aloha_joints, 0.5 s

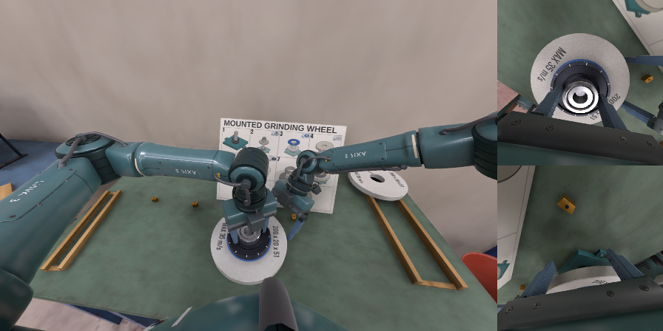R joints 103 20 -129 88 -40 54 85, 416 -40 51, -34 35 -88, -72 -70 0, 96. L joints 84 24 -89 117 -96 92 122, 343 37 108, 1 1 -100, 48 -88 0, 65. Torso joints 416. Base. Camera 115 10 506, 78 9 -62, 12 -99 0
[1.464, 0.415, -1.551, 2.050, -1.674, 1.603, 2.137, 0.60, 1.789, 0.351, -2.250, 1.544, -0.691, 0.943, 1.487, 0.87, 0.416, 0.000, 0.000, 0.000]

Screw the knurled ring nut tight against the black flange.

[1.464, 0.415, -1.551, 2.050, -1.675, 1.603, 2.142, 0.42, 1.789, 0.351, -2.250, 1.544, -0.691, 0.942, 1.487, 0.87, 0.416, 0.000, 0.000, 0.000]
